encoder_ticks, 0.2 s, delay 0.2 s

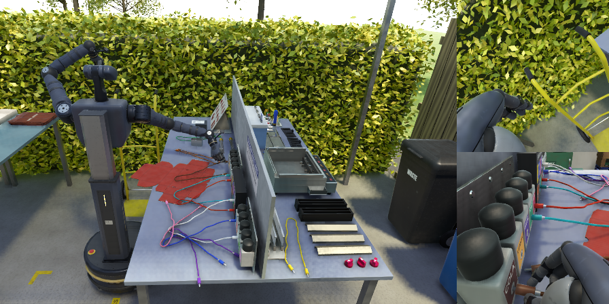R joints 59 18 105 79 -107 -52 119, 149 -751 71, -10 -60 -79, -99 17 0, 0, tips 12 40 122, 15 62 125, 7 44 63, -10 42 57, -21 40 52. L joints 129 33 -82 85 91 -99 52, 529 148 589, 0 0 -100, -100 0 0, 96, tips 15 12 123, 21 -106 124, 4 -106 125, -13 -107 122, -28 -104 102. Torso joints 759. Base. Camera -1713 -628 1081, 89 -7 -45, -6 -100 4
2714,2251,3247,2952,825,1461,3401,0,12,40,122,15,62,125,7,44,63,-10,42,57,-21,40,52,3518,2422,1110,3012,3085,923,2641,96,15,12,123,21,-106,124,4,-106,125,-13,-107,122,-28,-104,102,759,0,0,2048

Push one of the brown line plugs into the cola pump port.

2700,2285,3234,2883,810,1434,3444,0,19,67,109,22,28,109,7,45,63,-10,43,55,-21,41,51,3518,2422,1109,3013,3085,923,2641,96,15,12,123,21,-106,124,4,-106,125,-13,-107,122,-28,-104,102,759,0,0,2048
